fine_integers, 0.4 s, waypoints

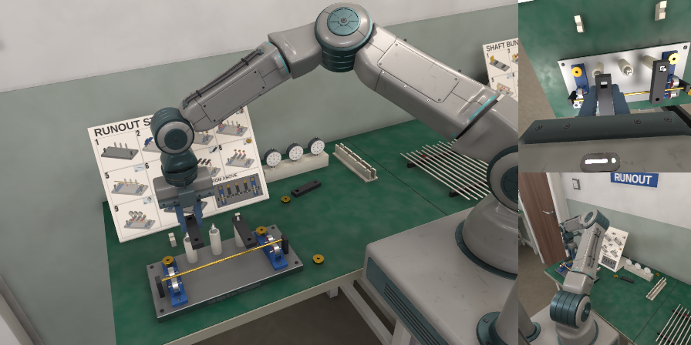R 398 496 139, 1 0 -100, -4 -100 0, 23. Base. Camera -246 560 668, 79 -28 -55, -37 -93 -6
39825,49642,13893,31391,-555,93,2310,0,0,0

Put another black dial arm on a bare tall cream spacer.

39573,50489,12921,31470,268,28,11,-1,3,5
